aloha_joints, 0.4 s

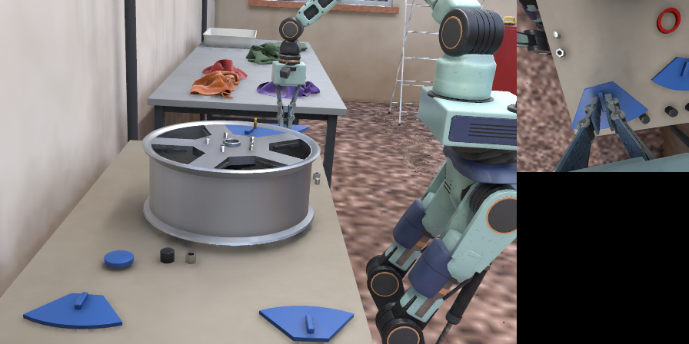R joints 67 56 39 94 -47 47 -105, 439 -345 137, 0 -1 -100, 99 14 0, 11. Torso joints 385. Base. Camera 432 1375 567, 4 -94 -33, -100 -6 5
[1.174, 0.985, 0.688, 1.637, -0.816, 0.823, -1.836, 0.08, 0.385, 0.000, 0.000, 0.000]

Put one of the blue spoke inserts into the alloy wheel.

[1.095, 0.869, 0.811, 1.658, -0.756, 0.953, -1.934, 0.00, 0.385, 0.000, 0.000, 0.000]
